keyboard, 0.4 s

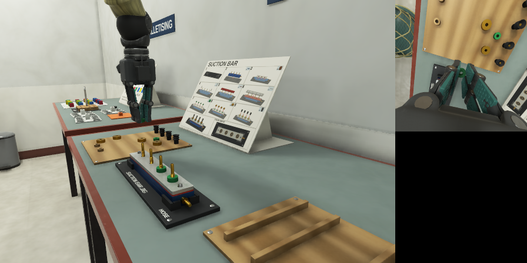R -157 122 706, 0 100 1, 86 0 51, 15. Camera 1019, -1 24 97, 100 2 0

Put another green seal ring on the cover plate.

> d29 s92 x15
